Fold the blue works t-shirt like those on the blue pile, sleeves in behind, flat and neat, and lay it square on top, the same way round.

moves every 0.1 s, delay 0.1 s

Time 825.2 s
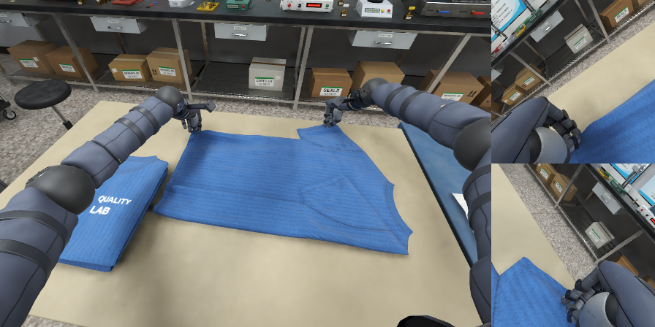C548 R580623415500600503471497596001t512538620i524554627m502555625r487558621l472558609e599556315 L457623407500600501491501400000t517450620i520438626m504445624r488449622l472447610e419575310 E493549

R500502501501500501500i500508501r500505500
R500502502t501493501i499511500m501509500r500506500l500508500
R500502502t502497502i499507500m501504500l500504500
R499502502501500500500t502494502i499507498m500507500r500507500l500507500
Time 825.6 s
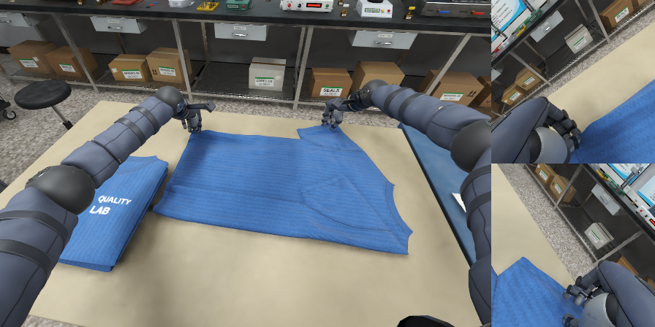C548 R580624416499600503471496596021t512528622i524564628m503564626r487564621l472566609e598557316 L457623407500600501491501400000t517450620i520438626m504445624r488449622l472447610e419575310 E493549

R499502501t501497501i498504498m500503500r500504500l500504500
R499501501501500500500t501494500i498506498m500507499r500507500l500507500
R499501502t501497500i499504499m501503499r500504500l500503500
R500502502501500501500t501494501i499506500m501507500r500507500l500506500
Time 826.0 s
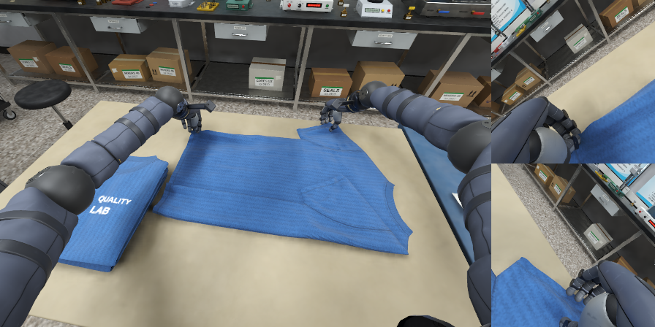C548 R580625417499600505471495596032t514523623i522571626m503570625r487570621l472573609e598558316 L457623407500600501491501400000t517450620i520438626m504445624r488449622l472447610e419575310 E493549

Rt501496501i499504499
R500501501
Rm500501500
hold
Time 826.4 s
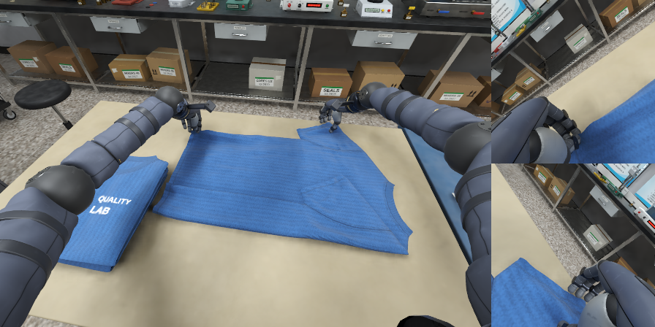C548 R579626418498600506471494595042t515518624i521575625m504576626r487576621l472577609e597559316 L457623407500600501491501400000t517450620i520438626m504445624r488449622l472447610e419575310 E493549

hold
R500502499
R501503499
R501504499499500499500
R500504500
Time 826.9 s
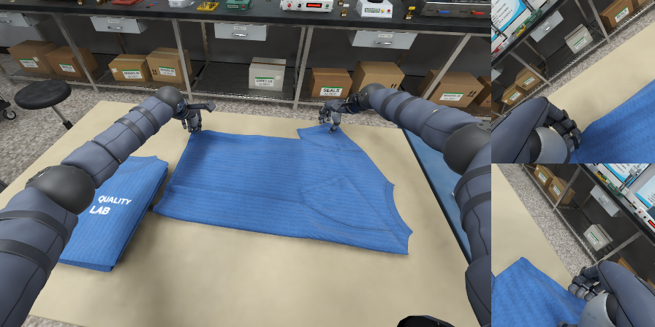C548 R579627417498600505471494595042t515518624i521575625m504576626r487576621l472577609e597559316 L457623407500600501491501400000t517450620i520438626m504445624r488449622l472447610e419575310 E493549

R499505500
R500505499499500500500
R500504499
R500503500499500500500
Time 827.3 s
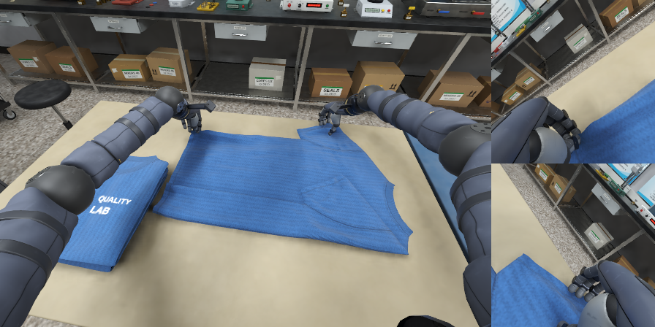C548 R580629417499600504471496596042t515518624i521575625m504576626r487576621l472577609e596560317 L457623407500600501491501400000t517450620i520438626m504445624r488449622l472447610e419575310 E493549

hold
hold
hold
R500502499t500502500i500498500m500498499r500498500l501498500
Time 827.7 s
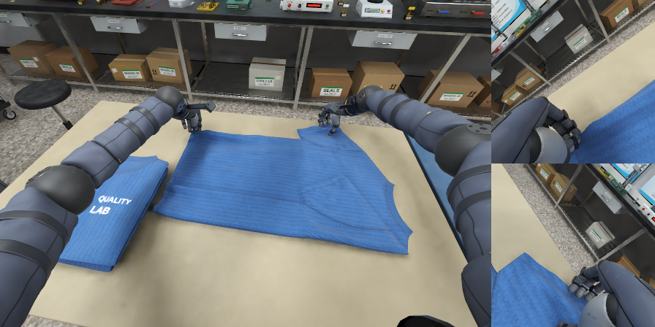C548 R580629417499600503471497596042t515518624i521575625m504575626r487576621l472577609e595561317 L457623407501600501491501400000t517450620i520438626m504445624r488449622l472447610e419575310 E493549

R500502498t501507499i500497500r500494500l501495500
R501501497t502523495i500489498m500494498
R501501498t504536488i500482496m500490498r500495500l500496500
R501501498t504537484i499479494m500488497r500497500l500497500
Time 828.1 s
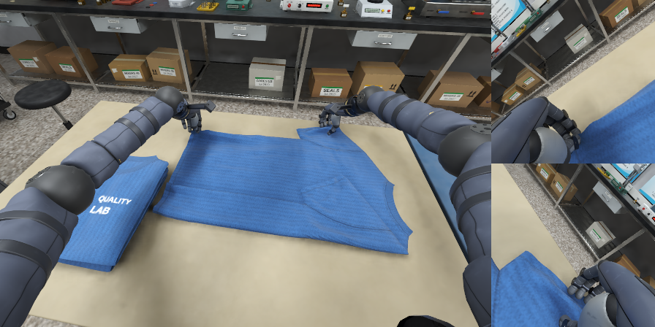C548 R580629416499600503471497596024t516531622i521569624m504572624r487571621l473573609e596560317 L457623407501600501491501400000t517450620i520438626m504445624r488449622l472447610e419575310 E493549

R501500498501500500500t503526488i499484495m500488498r500495500l500495500
R501499498t501512496i499488497r500493500l500493500
R501500497t501506499i500489497r500493500l500493500
Rt501503500i500489497m500497500r500494500l500494500
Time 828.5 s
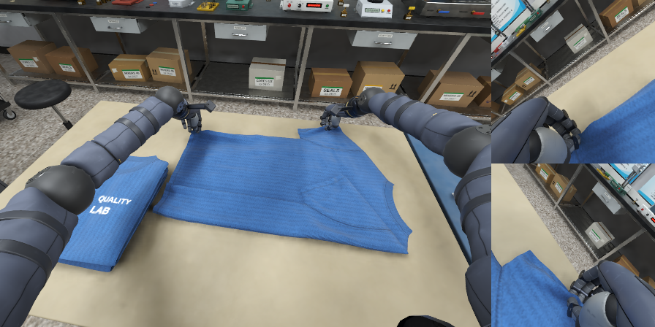C548 R580630415499600504471496596000t517550616i520563624m504561623r487565621l473567609e598560316 L457623407501600501491501400000t517450620i520438626m504445624r488449622l472447610e419575310 E493549

R501500498501500500500t500500501i500490498m500497500r500495500l500495500
R500500498t500497502i500492498
R501500497t500500502i500491498l500498500
R501500497501500501500t500504500i500489497m500496500r500498500l500498500
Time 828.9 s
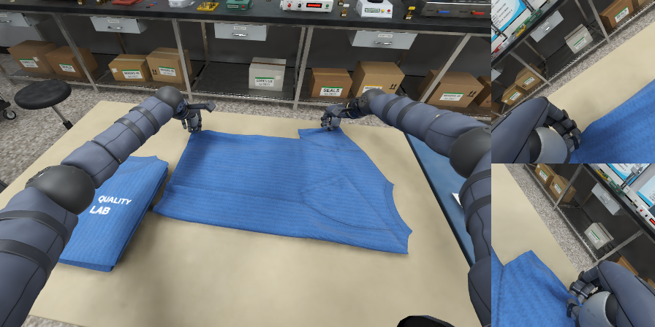C548 R580630415499600505471495596000t517548618i521562625m504559623r487559621l472561609e599560315 L457623407500600501491501400000t517450620i520438626m504445624r488449622l472447610e419575310 E493549

R501500498t501509497i500488496m500496499
R500500498501500500500t502516492i499484494m501493498r500497500l500497500
R500500498501500500500t502519489i499481493m501493497
R501500497t503521488i499480492m501493497r500498500
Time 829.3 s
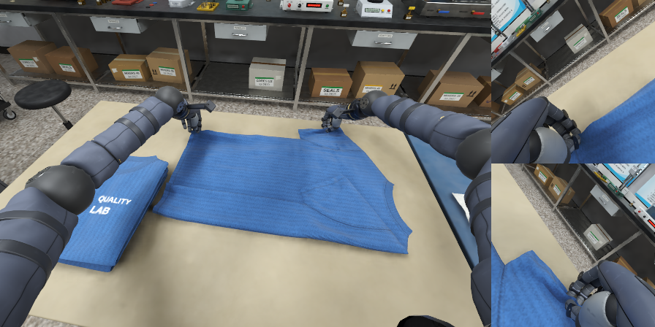C548 R581629414498600506471493595000t517548620i521561625m504557623r487557621l472558609e601560313 L457623407500600501491501400000t517450620i520438626m504445624r488449622l472447610e419575310 E493549

R501501497501500501500t503523486i499478491m500492496r500498500l500498500
R501500498502500501500t503525485i499477491m500491497
R501500498t504526484i500477490m500491496
R501501498501500500500i501476490m501491496r500499500l500499500
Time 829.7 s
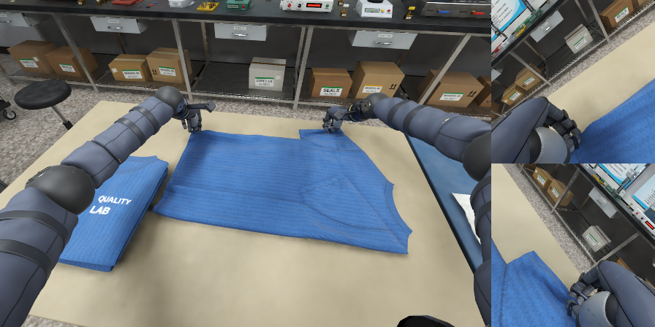C548 R581629413497600509471491595000t516548620i520561625m504556624r487554621l472556610e603559312 L457623407500600501491501400000t517450620i520438626m504445624r488449622l472447610e419575310 E493549

R500501498t503527483i497475489m501491496r500498500l500498500
R500500498501500500500t503525484i493478490
hold
Ri496476489r500499500
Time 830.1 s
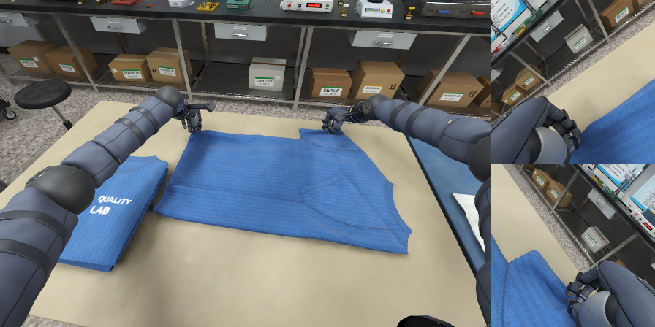C548 R581629412497599510471490595000t517551619i522561626m504554623r487553621l472554610e605559311 L457623407501600501491501400000t517450620i520438626m504445624r488449622l472447610e419575310 E493549

Rt504524485i500474489
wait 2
Rm501490496l500499500
Rt504525484
Rr500499500
Ri500473488
R500500500
R500496499 L500498500
R500491498500502500500e504489498 L500496499501500500500
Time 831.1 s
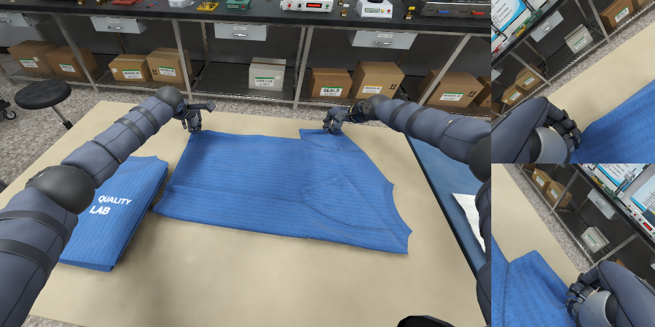C548 R581629412497599510471490595000t517551619i521561626m505554624r487551621l472553609e605559311 L457623407500600501491501400000t517450620i520438626m504445624r488449622l472447610e419575310 E493549

R500487497500503500500e505485498 L499495499
R499485496499503500500 L499495498
R499485495499503500500 L500494498
R499485495500503500500 L500494498
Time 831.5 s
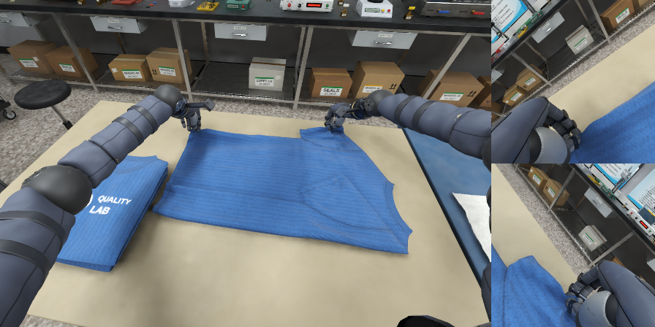C548 R581624411498600510474490596000t517550619i521561626m505554624r487551621l472553609e607554310 L457621407501600502491502400000t517450620i520438626m504445624r488449622l472447610e418575310 E493549

R500484495500503500500 L500493498501501500500
R499483494499503500500 L500493497
R498482492499503500500 L499493497
R499483491499504500500 L499493497
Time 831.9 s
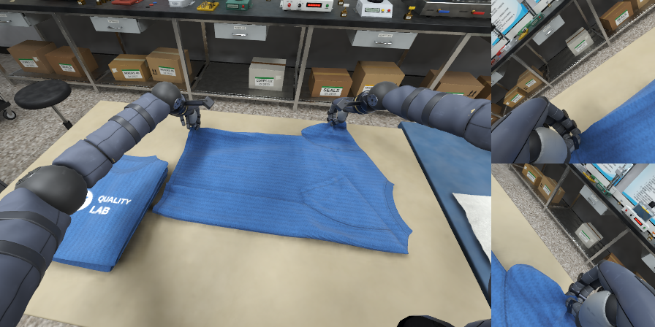C548 R581617409498600509479491597000t517550619i521561626m505554624r487551621l472553609e609549308 L457618406500600503490503401000t517450620i520438626m504445624r488449622l472447610e416574309 E493549

R499483491500504500500 L500493497500501500500
R498482489500504500500 L500493496
R498481487500504500500e508485491 L500493495501501500500
R498481486500505500500e508487491 L499493494502501500500
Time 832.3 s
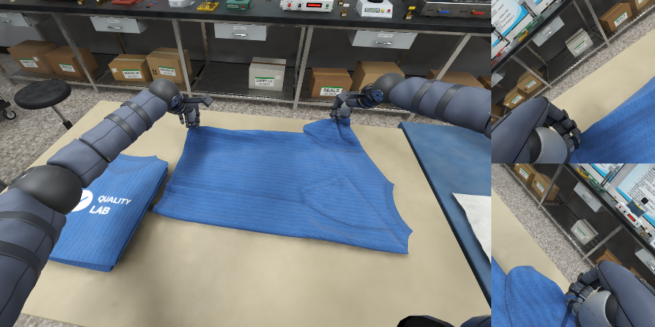C548 R580610404499600509485491598000t517550619i521561626m505554624r487551621l472553609e613544304 L457616404500600503489503401000t517450620i520438626m504445624r488449622l472447610e414573309 E493549

R497482485500505500500 L499494494502501500500
R497482484500505500500 L500494494501501500500
R497483483499505500500 L499494493501502500500
R497483482499505500500 L499494492
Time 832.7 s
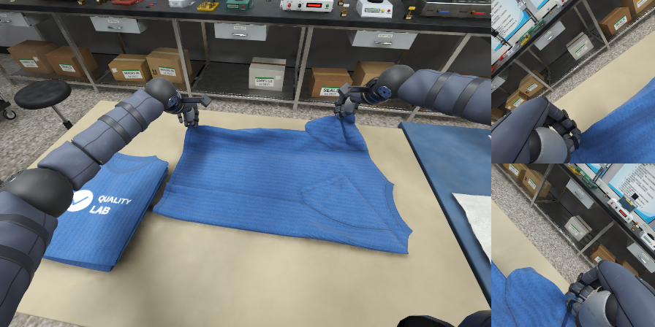C548 R579602398499600509492491599000t518551619i521561626m505554624r487551621l472553609e617539299 L457613402500600506488506401000t517450620i520438626m504445624r488449622l472447610e411574307 E493549

R496483482500505500500 L499495492501501499500
R497484481500505500500 L499495492502501499500
R497485480500506500500 L499495491502502500500
R497485479500506500500 L499496491501502500500
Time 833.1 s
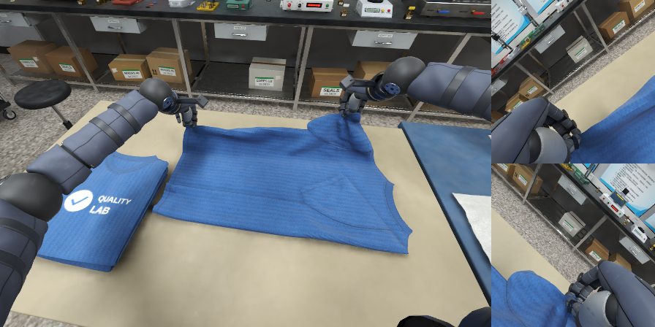C548 R577595390500600509500491600000t518551619i521561626m505554624r487551621l472553609e621538294 L456610399501600508486508401000t517450620i520438626m504445624r488449622l472447610e407574305 E493549

R497486478500506500500 L499496491501502500500
R496486478501507500500e506495489 L499497491501501500500e489499493
R496489477500507500500 L499499490502501500500
R496492477500506500500 L499500491503501499500
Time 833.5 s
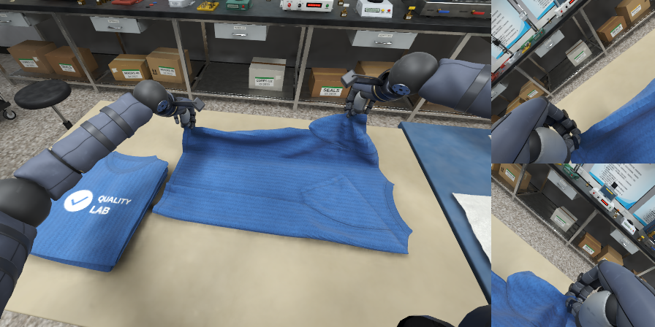C548 R576588380501599510510490599000t518551619i521561626m505554624r487551621l472553609e624536288 L456609395501600510483510402000t517450620i520438626m504445624r488449622l472447610e402575303 E493549

R496497478500505500500m500490495 L498502491503500499500
R496502478501504500500 L498503491503500499500
R497506478501504499500 L498503491503500500500
R497509478501504499500 L499503491503500500500t504473482
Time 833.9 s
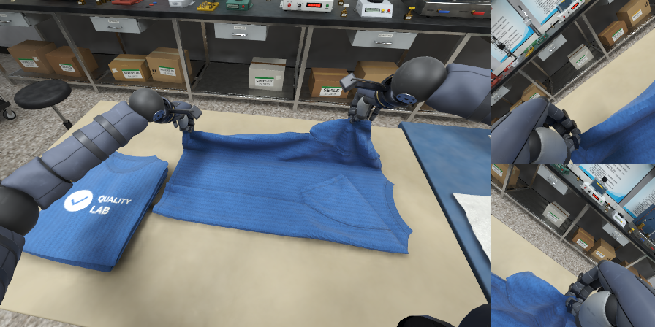C548 R574587370502599511518489598000t518551619i521561626m504554624r487551621l472553609e627537284 L455609391503599514483515403000t517450620i520438626m504445624r488449622l472447610e398577299 E493549

R496512479501503500500 L499504492503500499500
R496513480501503500500 L499504492503500499500
R497512481500503500500 L498505492503500500500
R497512482500503500500 L499504492503500500500
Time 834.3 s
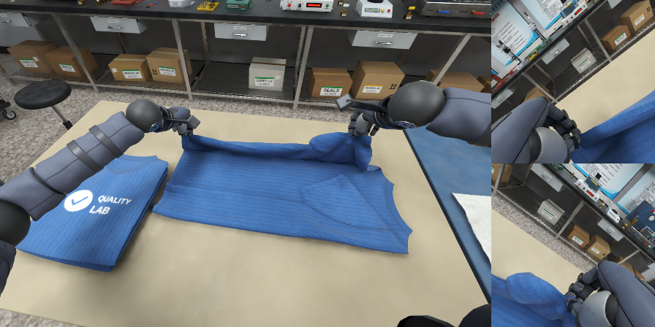C548 R572591361503599513524486596000t518551619i521561626m504553624r487551621l472553609e629540280 L455611387503598519483519403000t517450620i519438626m504445624r488449622l472447610e395579295 E493549

R498512483501503499500 L499504493503500499500
R498511484501502499500 L499504493503500499500
R497511485501502500500e502501497 L499504494503500500500
R498511486501502500500 L499504494503500500500
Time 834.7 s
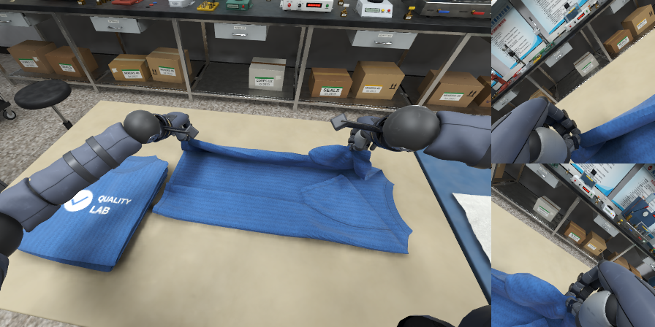C548 R571597354504599514527485595000t518551619i521561626m504553624r487551621l472553609e630542278 L454613384504597524483524404000t517450620i519438626m504445624r488449622l472447610e392582292 E493549

R498511487 L499504494
R498511488500502500500 L499504495502500499500
R498511489 L499504496503500499500
R498510490501501499500 L499504496
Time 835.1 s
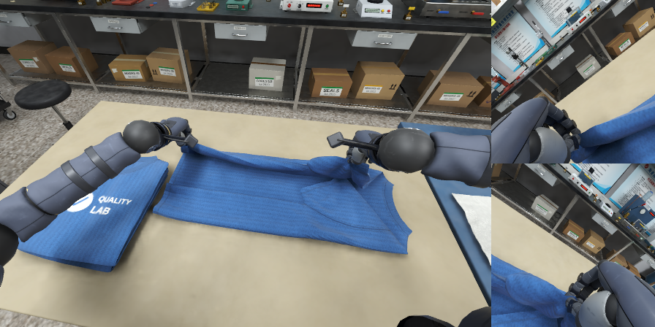C548 R570602348505599515530484594000t518551619i521561626m504553624r487551621l472553609e630543278 L454615382505596527483528405000t517450620i519438626m504445624r488449622l472447610e390584289 E493549

R498509491501501499500 L499503496502500500500
R498508492501501500500 L499502496502500500500
R500505496500501500500 L500502497i500528488
hold
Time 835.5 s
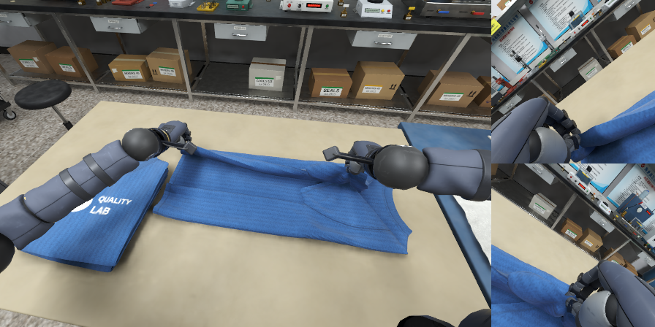C548 R569606344506598517531482593000t518551619i521561626m504553624r487551621l472553609e630545278 L453616381505595530484531406000t517450620i519438626m504445624r488449622l472447610e389586286 E493549

R500500500
hold
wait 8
R500500501 L500500501
R500500503 L500500503 B498500500
